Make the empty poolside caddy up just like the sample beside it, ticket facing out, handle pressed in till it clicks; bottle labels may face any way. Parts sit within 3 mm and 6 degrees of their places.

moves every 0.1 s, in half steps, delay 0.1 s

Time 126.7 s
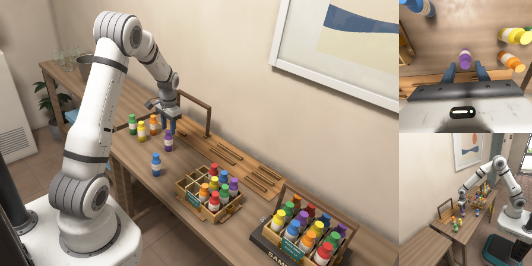C536 R484678495500600500432500573046e460557431

R500508500
hold
R500500500500500500473
hold
hold
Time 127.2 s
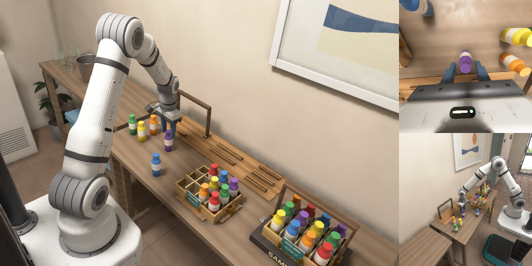C536 R484680495500600500432500573038e460557432

hold
hold
hold
R500498500500500500494
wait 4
R502474497
R505450491
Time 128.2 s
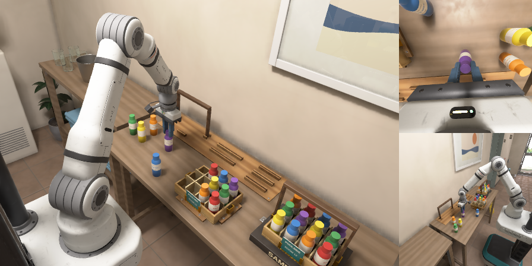C536 R484679495500600500432500573024e460557431

R517434468
R532434442
R548452419
R555472407
R558486402
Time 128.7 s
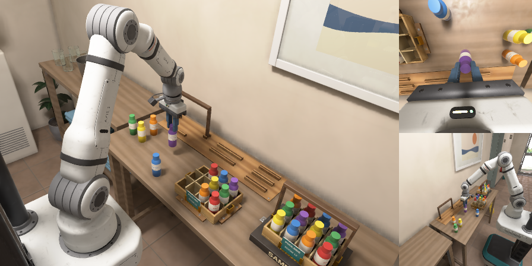C536 R491665482500600500432500573024e460548415

R560486400
R560486400
R558486402
R558488402
R560486400
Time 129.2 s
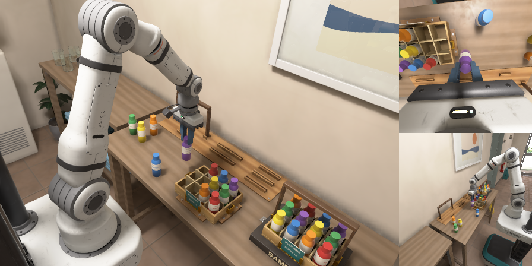C536 R506662457499600501432499573024e461543401

R558486402
R556488410
R541500431
R526512457
R513512482
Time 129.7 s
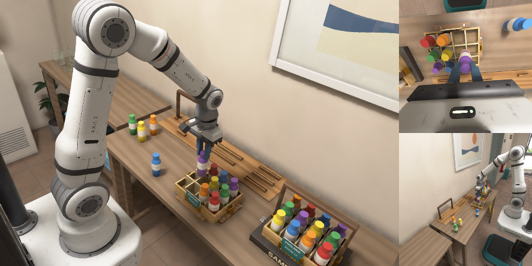C536 R519660435499600501432499573024e463541393

hold
hold
hold
R500526500
R500552500
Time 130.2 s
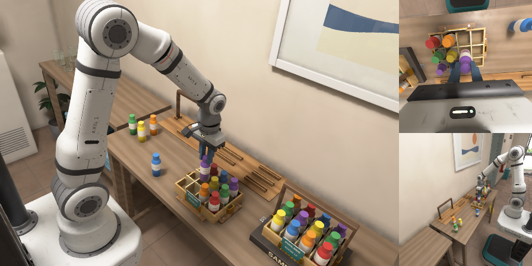C536 R520663434500600500432500573024e464542393

R500568500
R500564500
R499550497
R501532498500500500510
R500514500
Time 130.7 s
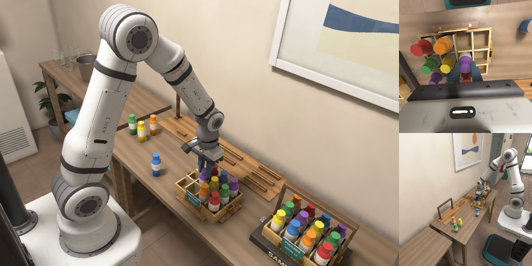C536 R520678434499600500432500573029e473546400

hold
hold
hold
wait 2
R500474500
R493450503500500500513
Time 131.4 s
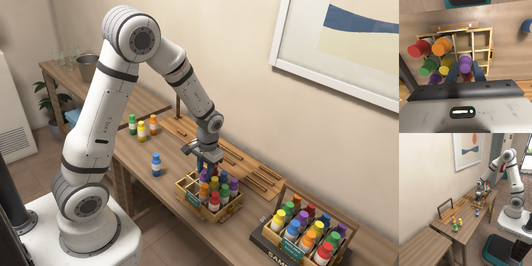C536 R520676434499600500432500573034e472546399

R464450518
R430468535
R407490550
R398502553
R395508554
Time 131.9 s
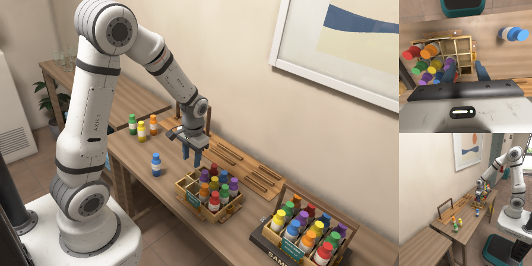C536 R503669443500600500432500573047e460542398

R395508554
R394510553
R400510550
R420508541
R446506528
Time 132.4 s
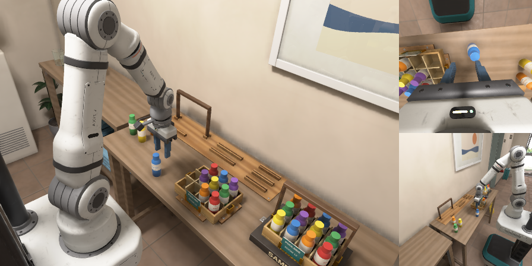C536 R478671456501600499432501573047e452541402

R473504514
R490502506
hold
hold
R504514493
R506530490
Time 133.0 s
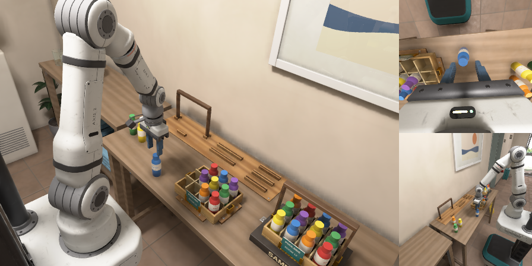C536 R474673457500600500432500573047e451542404

R505538491
R501536498
R500522500
hold
hold
